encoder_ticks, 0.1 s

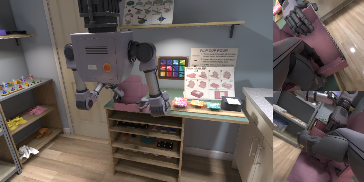R joints -2 11 79 -105 92 83, 324 -99 818, -14 45 -88, 2 89 46, 24, tips 75 65 86, 27 117 119, 5 90 125, -14 88 122, -39 97 106. L joints -5 -1 113 -157 103 104, 331 100 854, -3 22 -97, -13 97 22, 10, tips 14 -28 123, 22 -61 124, 5 -44 66, -12 -42 59, -28 -39 53. Torso joints 741. Base. Camera -846 -445 1448, 89 28 -36, 29 -96 -4
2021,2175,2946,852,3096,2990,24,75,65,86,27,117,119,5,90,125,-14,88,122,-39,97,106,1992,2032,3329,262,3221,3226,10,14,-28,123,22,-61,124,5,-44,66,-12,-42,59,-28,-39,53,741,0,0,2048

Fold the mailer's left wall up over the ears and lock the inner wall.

2022,2172,2941,833,3099,2997,20,73,67,85,27,118,119,5,84,125,-14,86,122,-38,97,106,1990,2033,3325,267,3216,3224,0,17,-52,116,20,-42,117,5,-44,66,-12,-42,59,-27,-39,53,740,0,0,2048
